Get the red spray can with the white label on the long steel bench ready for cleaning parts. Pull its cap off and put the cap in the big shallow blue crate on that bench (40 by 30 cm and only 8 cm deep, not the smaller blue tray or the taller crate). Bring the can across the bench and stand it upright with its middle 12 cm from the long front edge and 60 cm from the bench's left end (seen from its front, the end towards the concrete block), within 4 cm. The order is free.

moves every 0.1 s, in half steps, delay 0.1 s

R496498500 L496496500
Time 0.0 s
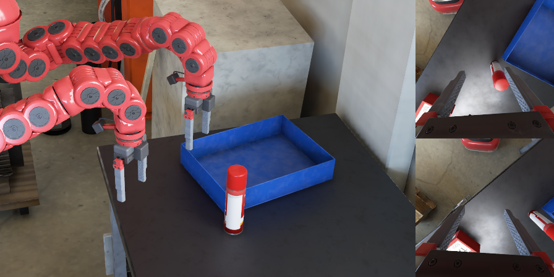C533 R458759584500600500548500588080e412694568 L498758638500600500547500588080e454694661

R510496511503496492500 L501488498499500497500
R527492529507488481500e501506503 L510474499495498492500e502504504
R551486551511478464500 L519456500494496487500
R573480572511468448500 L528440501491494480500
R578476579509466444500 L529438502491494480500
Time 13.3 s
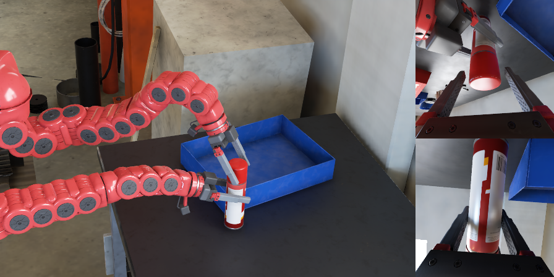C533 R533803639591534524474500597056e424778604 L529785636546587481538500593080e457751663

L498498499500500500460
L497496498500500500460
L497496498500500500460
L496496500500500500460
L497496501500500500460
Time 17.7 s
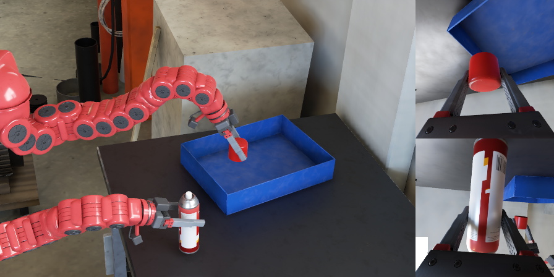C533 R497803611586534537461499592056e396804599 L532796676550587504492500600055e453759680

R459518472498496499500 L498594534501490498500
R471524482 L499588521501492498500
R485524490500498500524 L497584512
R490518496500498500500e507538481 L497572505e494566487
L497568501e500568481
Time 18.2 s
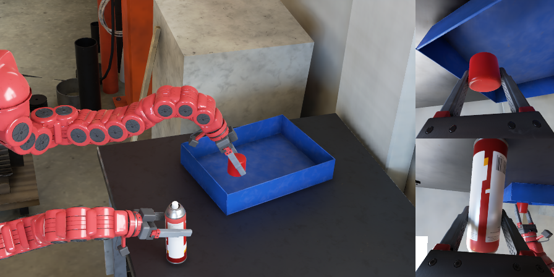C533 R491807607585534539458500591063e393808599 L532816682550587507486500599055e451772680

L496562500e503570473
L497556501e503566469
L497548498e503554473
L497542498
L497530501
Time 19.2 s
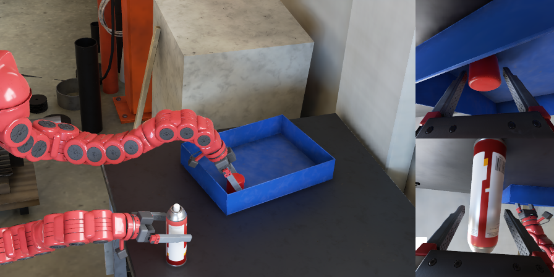C533 R487807605585534540458500591080e393811598 L532831682549587507486500599079e451787675

R487494494
hold
hold
hold
hold
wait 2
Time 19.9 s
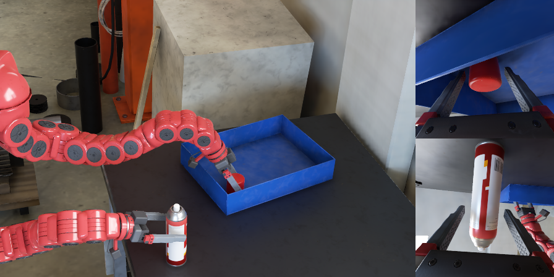C533 R486806605585534540458500591080e392811598 L532831682549587507486500599079e451787675

hold
R497494498
R494494499
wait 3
R467484484 L497474501
R435472469 L496450500
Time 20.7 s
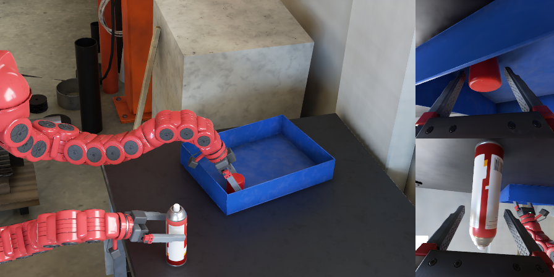C533 R485806604585534540458500591080e392811598 L532831682549587507486500599079e451787675

R409460457 L494418499
R402458457 L489396498
R411460461 L485378498
R429468467e492512453 L477372495e498406522
R453478478e500520448 L474382493e491406525
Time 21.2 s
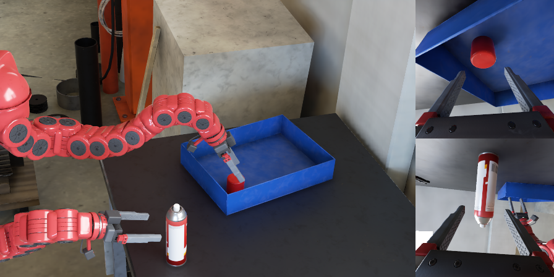C533 R467798596586534539458500591080e387809597 L530809681550586507486500599079e452774677

R474488489e502520456 L473400495e485412531
L477436495e489440521
L487466499
L493486500
hold
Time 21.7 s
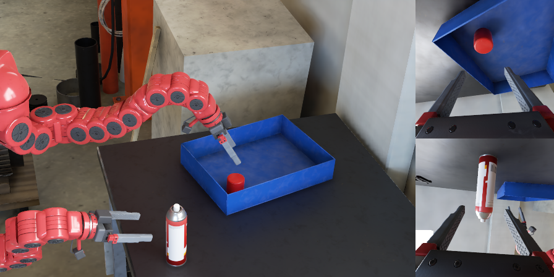C533 R465798595585534539458500591080e387812591 L527799681549587507486500599079e450763681

hold
hold
hold
hold
hold
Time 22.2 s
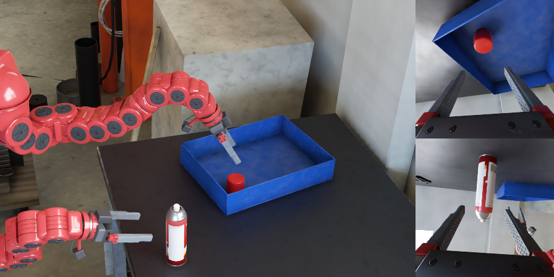C533 R465798595585534540458500591080e387812591 L527799681549587507486500599079e450763681

hold
hold
hold
hold
hold
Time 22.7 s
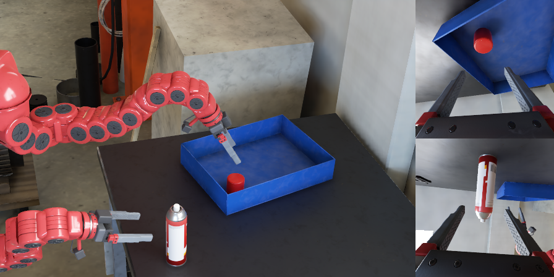C533 R465798595585534540458500591080e387812591 L527799681549587507486500599079e450763681

done
